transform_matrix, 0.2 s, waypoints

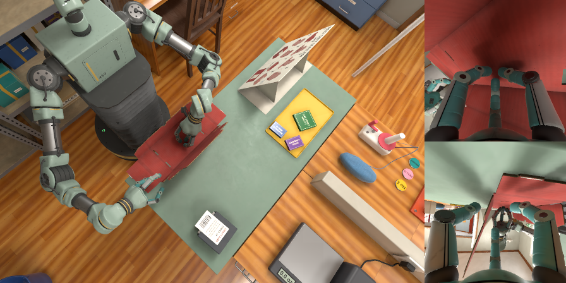R 577 -198 912, 1 84 -54, -92 22 32, 60, tips 0 -38 147, 33 19 146, -33 19 147. L 527 16 882, 5 -47 -88, -9 88 -47, 15, tips 0 14 145, 14 -8 147, -14 -8 147. Base. Camera 762 -199 1919, -13 28 -95, 73 68 10
right matrix: -0.389 -0.921 0.008 0.577 -0.494 0.216 0.842 -0.198 -0.777 0.324 -0.539 0.912; gripper: 0.060; thumb: 0.000 -0.038 0.147; index: 0.033 0.019 0.146; middle: -0.033 0.019 0.147
left matrix: -0.995 -0.086 0.052 0.527 -0.100 0.878 -0.468 0.016 -0.005 -0.471 -0.882 0.882; gripper: 0.015; thumb: 0.000 0.014 0.145; index: 0.014 -0.008 0.147; middle: -0.014 -0.008 0.147
base: 0.000 0.000 0.000

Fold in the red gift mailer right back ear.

right matrix: -0.399 -0.917 0.013 0.552 -0.492 0.226 0.840 -0.159 -0.773 0.329 -0.542 0.902; gripper: 0.061; thumb: 0.000 -0.039 0.147; middle: -0.033 0.019 0.146
left matrix: -0.996 -0.081 0.045 0.527 -0.093 0.877 -0.472 0.017 -0.002 -0.474 -0.880 0.874; gripper: 0.028; thumb: 0.000 0.035 0.152
